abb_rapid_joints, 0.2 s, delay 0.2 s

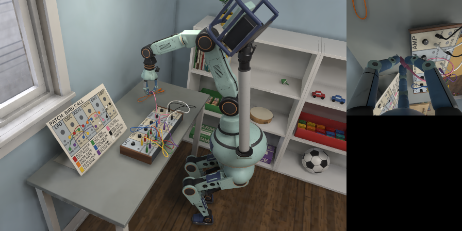R joints 15 11 96 8 64 -145, 445 -99 909, -3 7 -100, -59 80 8, 12, tips 0 -19 148, 12 3 146, -11 2 146. Torso joints 122. Base. Camera 185 1343 1787, 6 -81 -58, -99 -12 7
MoveAbsJ [15.0,11.5,96.3,7.6,63.7,-144.9], vmax, fine, tool0;
g_MoveTo 12.2;
Set_thumb [0.0,-19.5,147.7];
Set_index [11.6,2.9,146.4];
Set_middle [-10.7,2.0,145.9];
Set_torso [121.6];
Set_base [0.0,0.0,0.0];

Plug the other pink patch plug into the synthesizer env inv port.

MoveAbsJ [17.1,8.7,98.9,19.8,81.6,-149.3], vmax, fine, tool0;
g_MoveTo 0.0;
Set_thumb [0.0,-17.4,147.1];
Set_index [-4.5,-1.5,138.3];
Set_middle [5.0,-1.9,137.8];
Set_base [-0.2,0.0,0.0];
